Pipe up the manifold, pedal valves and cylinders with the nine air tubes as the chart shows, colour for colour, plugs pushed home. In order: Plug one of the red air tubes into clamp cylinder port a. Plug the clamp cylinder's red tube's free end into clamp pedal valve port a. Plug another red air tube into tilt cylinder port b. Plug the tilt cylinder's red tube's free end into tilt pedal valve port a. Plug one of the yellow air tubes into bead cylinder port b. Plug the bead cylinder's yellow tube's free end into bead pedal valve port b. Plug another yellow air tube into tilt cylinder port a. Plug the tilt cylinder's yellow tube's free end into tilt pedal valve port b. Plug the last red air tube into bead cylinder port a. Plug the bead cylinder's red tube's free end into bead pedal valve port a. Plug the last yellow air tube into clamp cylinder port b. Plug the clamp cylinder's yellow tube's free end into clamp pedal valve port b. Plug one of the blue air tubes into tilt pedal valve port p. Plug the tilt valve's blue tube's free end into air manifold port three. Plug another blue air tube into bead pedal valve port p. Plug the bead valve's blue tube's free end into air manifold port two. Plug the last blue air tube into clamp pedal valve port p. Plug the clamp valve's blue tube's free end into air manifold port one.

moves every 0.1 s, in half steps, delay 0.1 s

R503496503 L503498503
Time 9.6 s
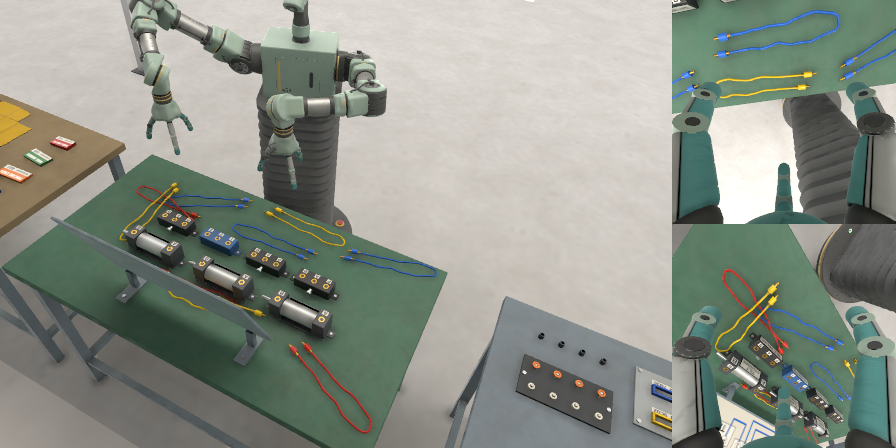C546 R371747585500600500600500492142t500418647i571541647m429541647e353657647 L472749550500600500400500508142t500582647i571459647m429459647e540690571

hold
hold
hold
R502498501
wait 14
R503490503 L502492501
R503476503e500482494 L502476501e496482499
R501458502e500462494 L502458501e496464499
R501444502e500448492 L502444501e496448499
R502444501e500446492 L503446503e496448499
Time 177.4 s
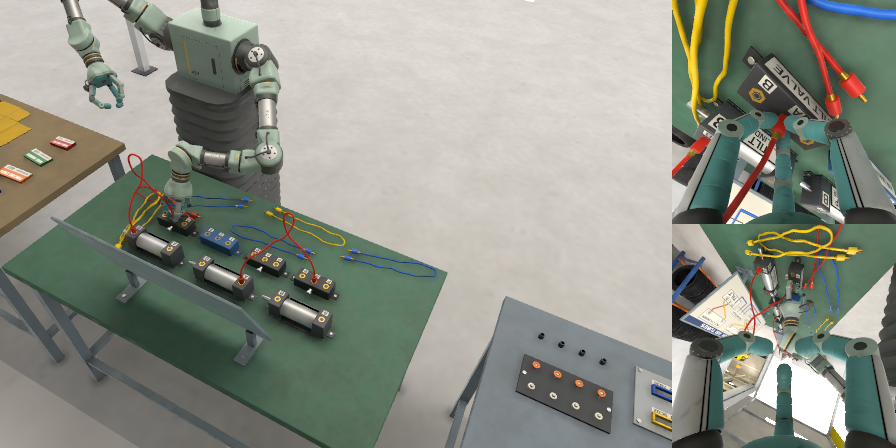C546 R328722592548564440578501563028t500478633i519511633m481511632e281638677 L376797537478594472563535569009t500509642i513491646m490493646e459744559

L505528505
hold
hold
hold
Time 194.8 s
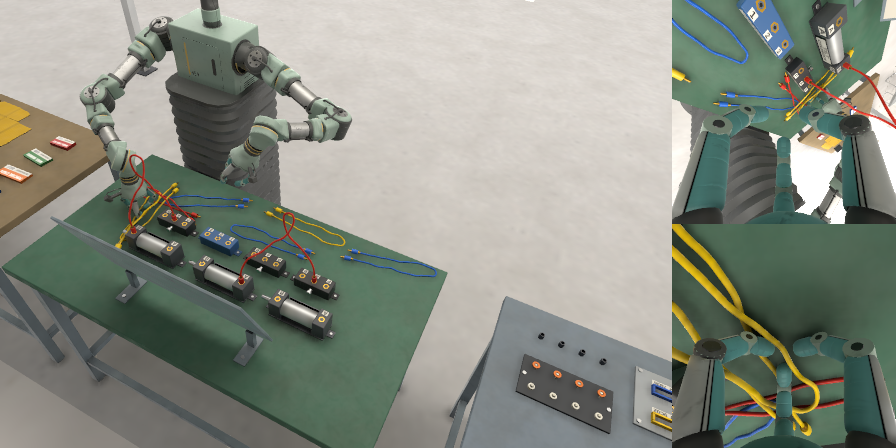C546 R337810555500600499476501597024t500480633i517510633m482511633e302730614 L429750538446584506449473418041t500528646i525486647m475485646e513718578

Ri496497500m504497500
Rt500498500i496497500m504497500
Ri496498500m504498500
Ri496498500m504498500
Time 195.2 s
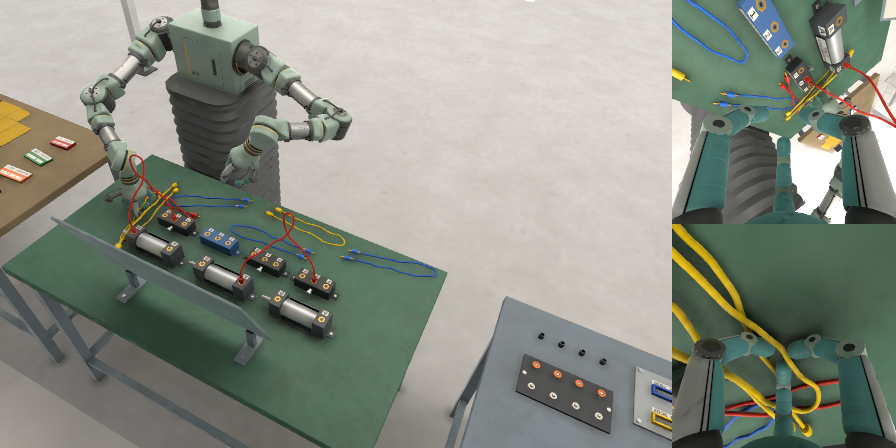C546 R338810555500600499476501597016t500480632i512506632m486507632e302731614 L429750538446584506449473418041t500528646i525486647m475485646e512718578

Ri496498500m504498500
Ri495498500m500501500
Rt500502500i498500500m502500500
Rt500504499i496499498m505498498
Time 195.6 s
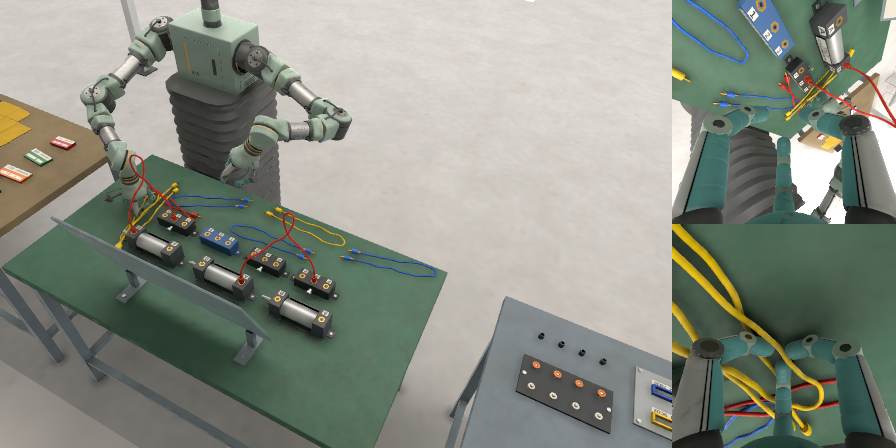C546 R338810556500600499476501597015t500479632i510505633m487506633e302731614 L429750538446584506449473418041t500528646i525486647m475485646e512718578

Rt500505498i494498496m507497496
Rt500505498
Rm506497497
L499496504
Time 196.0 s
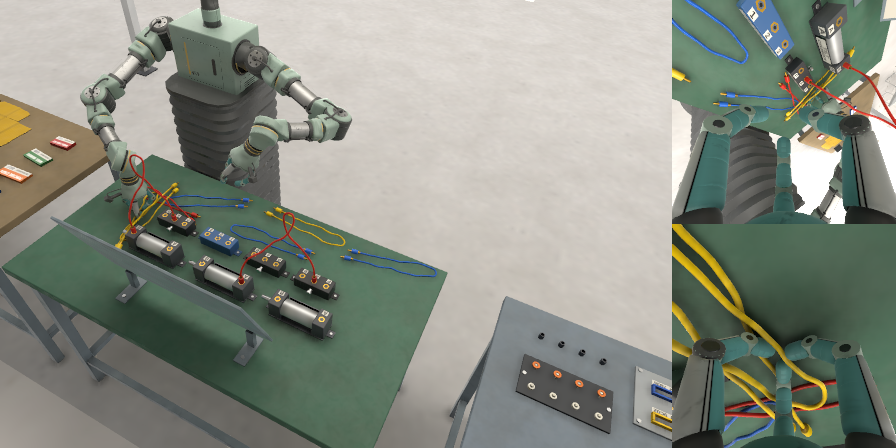C546 R338810555500600499476501597013t500481632i509504632m488507632e303731614 L429750538446584506449473418041t500528646i525486647m475485646e512718578

hold
hold
R500506506t500503499i496499498m504498498
R500504506t500501499i501502499m500500499
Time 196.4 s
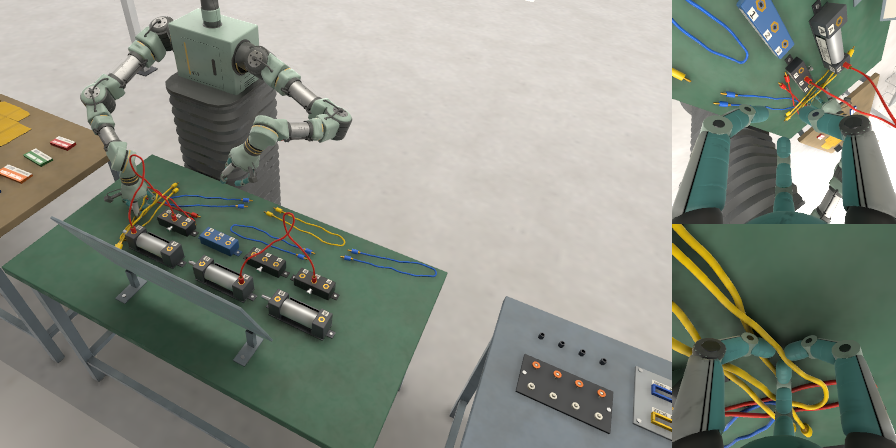C546 R338810555500600499476501597013t500481632i509504632m488507632e303731614 L429749538446584506449473418041t500528646i525486647m475485646e513718578

R500502506t500498501i507505501m495503501
R498496507t500497501i509506501m494504501
R498478507i509506502m493504502
R499454504t500497501i507505501m494504501
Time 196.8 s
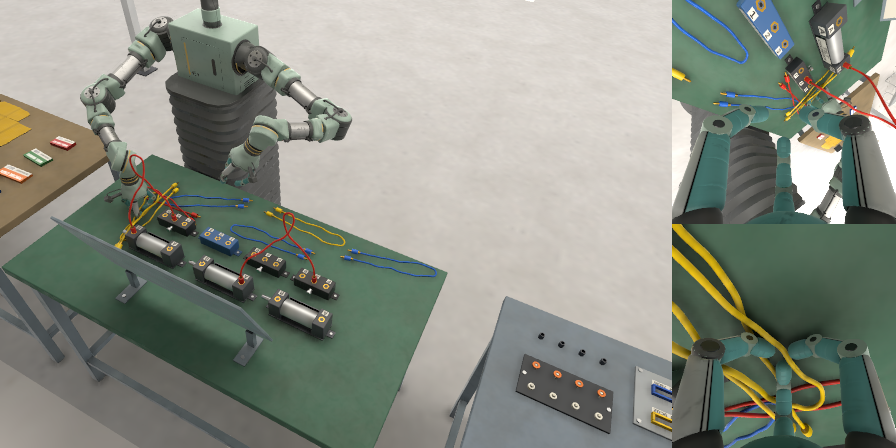C546 R338810555500600499476501597019t500480632i514508632m485508632e302731614 L429750538446584506449473418041t500528646i525486647m475485646e513718578

R501422502t500498501i503502501m497502501
R501398502t500499500i499500500m499500500
R499400504t500501500i499499500m501499500
R499416504t500501500
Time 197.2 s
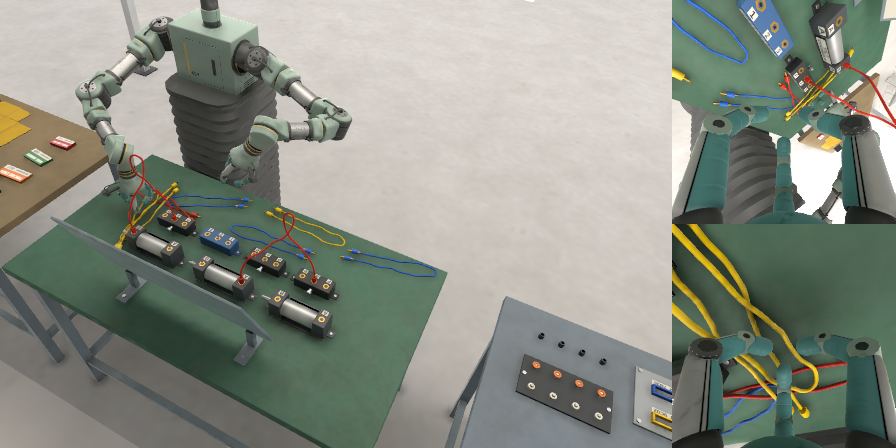C546 R338801555500600500476500597030t500477633i520512633m480512633e300725613 L429750538446584506449473418041t500528646i525486647m475485646e513718578

R499446504
R499470502
hold
hold
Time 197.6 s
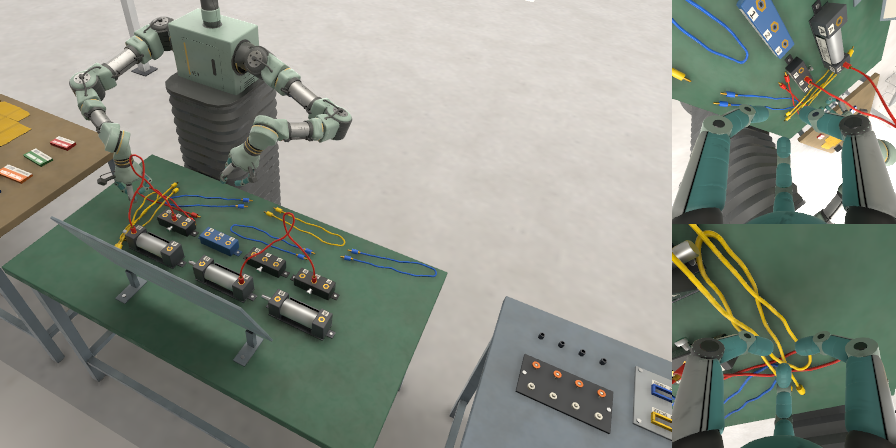C546 R338791556500600500476500597028t500478633i519511633m481511633e298718613 L429749538446584506449473418041t500528646i525486647m475485646e513718578

hold
hold
R499520504
R497544503
R497564503
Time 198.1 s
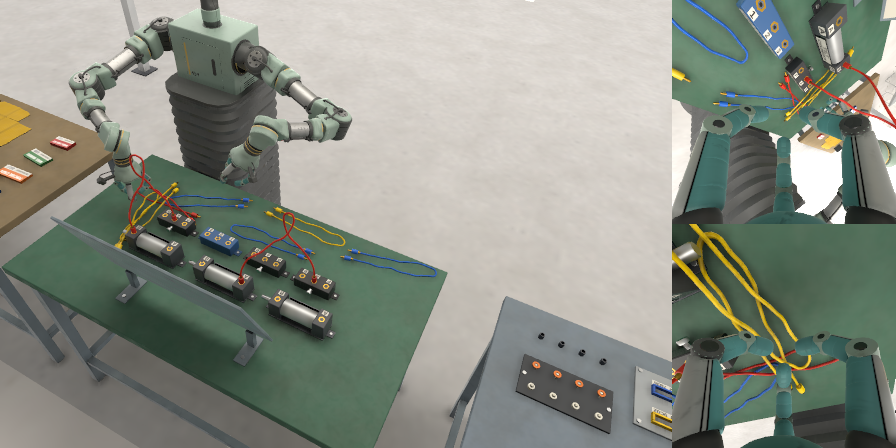C546 R337790556500600500476500597028t500478633i519511633m481511633e298718613 L429750538446584506449473418041t500528646i525486647m475485646e513718578

R496568501500498500500
R499566502
R499558502
R499552504
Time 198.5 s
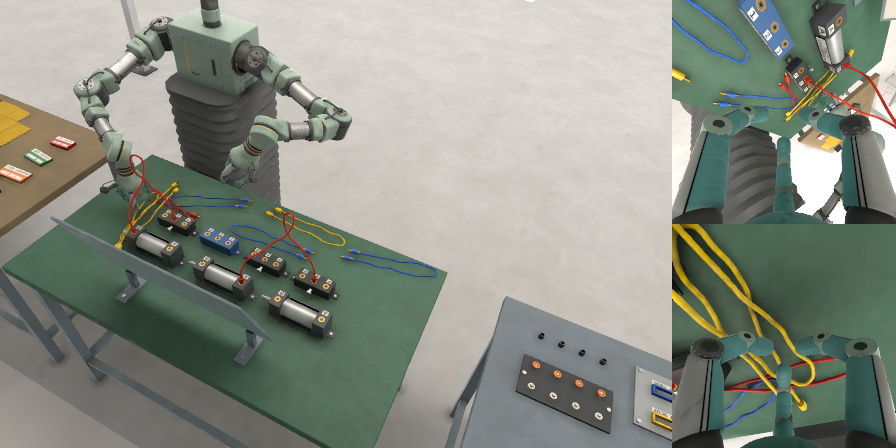C546 R337801555500600500476500597028t500478633i519511633m481511633e300724613 L429750538446584506449473418041t500528646i525486647m475485646e513718578

R499546504
R499532504
hold
hold
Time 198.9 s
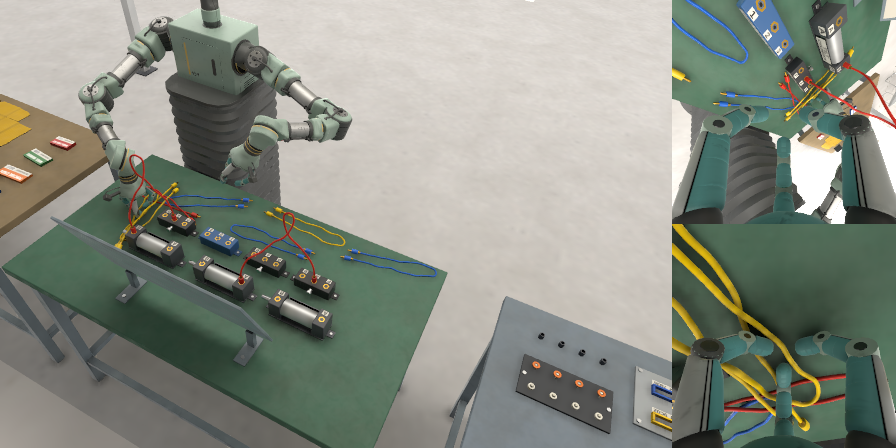C546 R337808556500600500475500597028t500478633i519511633m481511633e302729614 L429750538446584506449473418041t500528646i525486647m475485646e513718578

hold
hold
hold
R499504502t500504500i496498500m504498500
R499508502i495497500
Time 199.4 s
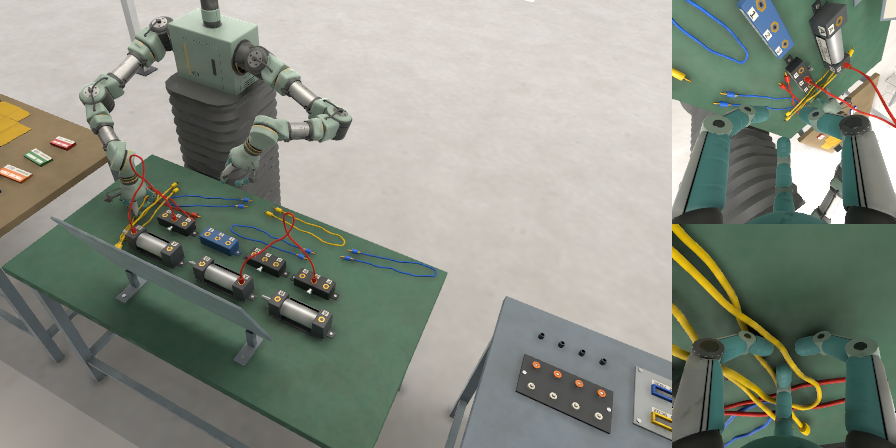C546 R337810556500600500475500597028t500478633i519511633m481511633e302730614 L429750538446584506449473418041t500528646i525486647m475485646e513718578

Rt500505500m505498500
R499508504t500504500i496497500m504497500
Rt500504500i496498500m504497500
Rt500504500i496498500m504497500
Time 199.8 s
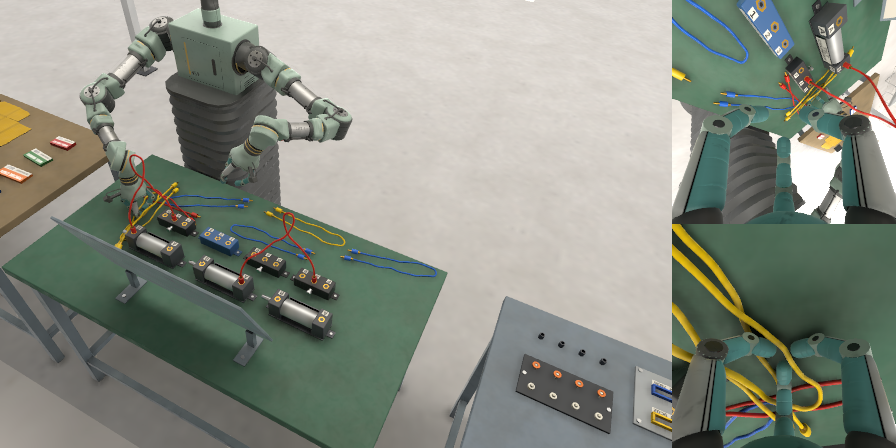C546 R337810555500600499475501597019t500482633i515508632m485509632e302730614 L429750538446584506449473418041t500528646i525486647m475485646e513718578

Rt500504500i496498500m504498500
Rt500504500i496498500m504498500
Rt500505500i495498500m504498500
Rt500499500i495498500m501500500
